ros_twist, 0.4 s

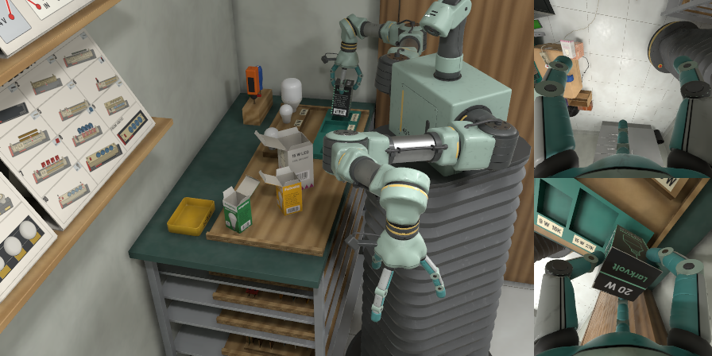R -76 -755 157, 13 1 -99, -61 -79 -9, 70, tips 0 -37 146, 39 22 146, -40 23 146. L 424 439 356, 0 0 -100, 0 -100 0, 142, tips 0 82 147, 71 -41 147, -71 -41 147. Base. Camera 933 1184 1241, -27 -78 -57, -93 37 -6

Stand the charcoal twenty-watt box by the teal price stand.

right_twist: {linear: {x: 0.005, y: 0.003, z: -0.025}, angular: {x: -0.03, y: -0.05, z: -0.04}}
right_gripper: {position: 0.055}
right_thumb: {thumb_x: 0.000, thumb_y: 0.000, thumb_z: 0.000}
right_index: {index_x: 0.000, index_y: 0.000, index_z: 0.000}
right_middle: {middle_x: 0.000, middle_y: 0.000, middle_z: 0.000}
left_twist: {linear: {x: 0.000, y: 0.000, z: 0.000}, angular: {x: 0.00, y: 0.00, z: 0.00}}
left_gripper: {position: 0.142}
left_thumb: {thumb_x: 0.000, thumb_y: 0.000, thumb_z: 0.000}
left_index: {index_x: 0.000, index_y: 0.000, index_z: 0.000}
left_middle: {middle_x: 0.000, middle_y: 0.000, middle_z: 0.000}
cmd_vel: {linear: {x: 0.000, y: 0.000}, angular: {z: 0.000}}
